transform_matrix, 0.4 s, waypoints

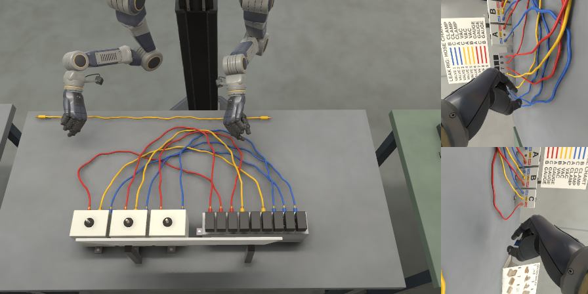R 407 -437 87, 46 -57 -68, 80 59 5, 7, tips 15 31 124, 16 63 125, 6 44 74, -10 40 66, -21 39 59. L 428 172 88, 47 55 -69, -78 63 -3, 7, tips 16 -31 124, 15 -63 125, 6 -43 74, -10 -40 66, -21 -39 60. Base. Camera 1076 81 1202, -47 1 -88, 1 100 0
right matrix: -0.373 0.804 0.464 0.407 0.565 0.593 -0.574 -0.437 -0.736 0.048 -0.675 0.087; gripper: 0.007; thumb: 0.015 0.031 0.124; index: 0.016 0.063 0.125; middle: 0.006 0.044 0.074; ring: -0.010 0.040 0.066; little: -0.021 0.039 0.059
left matrix: -0.411 -0.780 0.472 0.428 -0.550 0.625 0.553 0.172 -0.726 -0.033 -0.686 0.088; gripper: 0.007; thumb: 0.016 -0.031 0.124; index: 0.015 -0.063 0.125; middle: 0.006 -0.043 0.074; ring: -0.010 -0.040 0.066; little: -0.021 -0.039 0.060
base: 0.000 0.000 0.000

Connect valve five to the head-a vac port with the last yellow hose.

right matrix: -0.126 0.974 0.190 0.297 0.671 0.225 -0.707 -0.542 -0.731 0.039 -0.681 0.044; index: 0.016 0.062 0.125; middle: 0.006 0.043 0.074; ring: -0.010 0.041 0.065
left matrix: -0.127 -0.973 0.192 0.311 -0.668 0.227 0.708 0.228 -0.733 -0.038 -0.679 0.046; index: 0.015 -0.062 0.125
